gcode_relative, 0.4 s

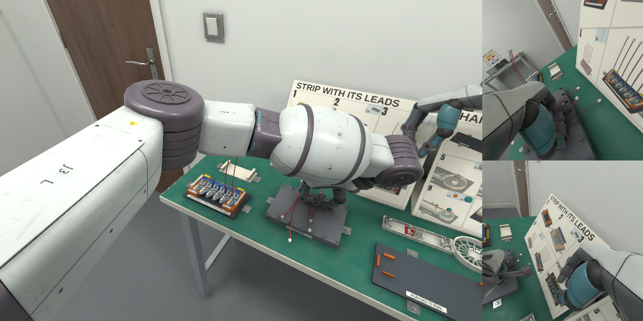R 764 -380 197, -24 20 -95, 94 31 -17, 14, tips 21 40 153, 30 75 154, 6 75 154. L 707 -162 19, 1 0 -100, -40 -92 0, 0, tips 24 -49 133, 28 -67 135, 8 -54 92. Base. Camera 242 8 528, 79 8 -61, 10 -100 0

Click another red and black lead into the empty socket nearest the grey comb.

T1 G91 G1 X0.0 Y0.0 Z0.0 A0.0 B0.0 C0.0 S14.2
T2 G91 G1 X-0.5 Y0.0 Z11.2
T2 M100 (thumb) 0.9 -4.5 -3.0
T2 M100 (index) 1.3 4.3 -3.7
T2 M100 (middle) 1.1 0.1 -4.2
